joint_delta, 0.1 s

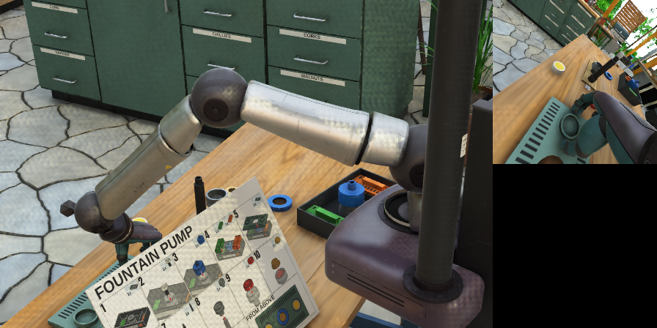R joints -34 73 0 61 142 -67 -46, 586 228 30, 0 0 -100, 22 -98 0, 60, tips 15 9 124, 24 84 125, 6 84 125, -10 40 66, -21 39 60. Torso joints 741. Base. Camera -495 982 1017, 61 -61 -50, -73 -68 -4

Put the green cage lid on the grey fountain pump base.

R500507501497499503503501t500500500i500500500m500500500r500500500l500500500
